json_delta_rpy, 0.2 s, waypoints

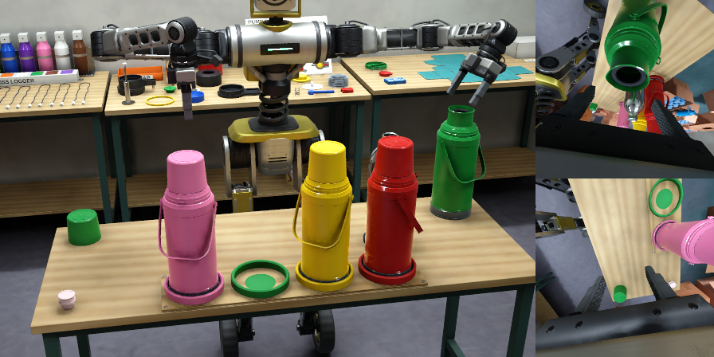R 360 -289 410, 0 0 -100, 100 1 0, 68. L 278 509 376, 12 -55 -83, 98 21 0, 97. Base. Camera 2063 -329 973, -90 13 -41, 15 99 -1

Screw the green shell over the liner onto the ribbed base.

{"right": {"position": {"x": -0.3, "y": 0.3, "z": -0.2}}, "left": {"position": {"x": -0.1, "y": -0.6, "z": -1.0}}, "base": {"forward": 0.1, "left": 0.1, "turn_left": 0.0}}
